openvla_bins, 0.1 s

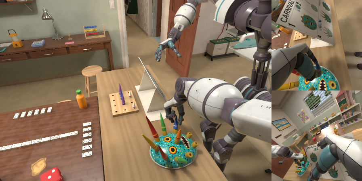R 226 -229 1072, 19 86 -47, -98 15 -14, 119, tips 21 -14 152, 30 130 154, 6 130 154. L 222 169 878, 23 93 30, 64 9 -76, 13, tips 22 -35 153, 23 -83 155, 9 -54 83. Base. Camera 1541, -4 -80 -60

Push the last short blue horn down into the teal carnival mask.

128 128 128 128 128 128 255 128 128 128 128 128 128 128 128 128 125 126 128 128 129 127 31 127 128 128 128 128 128 128 128 129 128 128 128
